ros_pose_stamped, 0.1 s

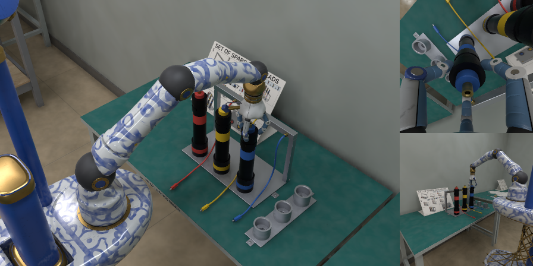R 610 -78 1018, -1 1 -100, 91 42 0, 52, tips 0 -32 146, 31 18 146, -29 18 146. Base. Camera -321 -867 2132, 49 55 -68, 74 -67 0
pose: {position: {x: 0.6102, y: -0.0778, z: 1.0181}, orientation: {x: -0.538, y: -0.843, z: -0.001, w: 0.005}}
gripper: {position: 0.0521}
thumb: {thumb_x: 0.0000, thumb_y: -0.0324, thumb_z: 0.1461}
index: {index_x: 0.0306, index_y: 0.0179, index_z: 0.1461}
middle: {middle_x: -0.0292, middle_y: 0.0178, middle_z: 0.1457}
base: {forward: 0.0000, left: 0.0000, turn_left: 0.000}

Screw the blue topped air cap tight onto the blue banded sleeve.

pose: {position: {x: 0.6131, y: -0.0776, z: 1.0179}, orientation: {x: -0.723, y: -0.691, z: -0.002, w: 0.005}}
gripper: {position: 0.0370}
thumb: {thumb_x: 0.0000, thumb_y: -0.0086, thumb_z: 0.1367}
index: {index_x: -0.0062, index_y: 0.0031, index_z: 0.1281}
middle: {middle_x: 0.0052, middle_y: 0.0009, middle_z: 0.1277}
base: {forward: 0.0001, left: 0.0000, turn_left: 0.000}
